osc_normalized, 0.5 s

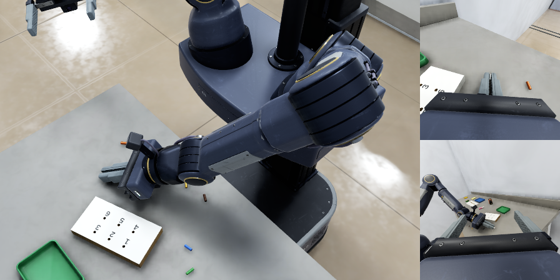R 410 -235 227, 53 84 -7, 82 -53 -20, 110. L 498 -16 15, 48 -72 -50, -83 -56 0, 4. Camera 681 494 777, -41 -45 -79, -74 67 0

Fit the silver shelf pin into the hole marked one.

[0.000, 0.000, 0.000, 0.000, 0.000, 0.000, -1.00, 0.008, 0.009, 0.061, 0.159, 0.009, -0.098, 1.00]
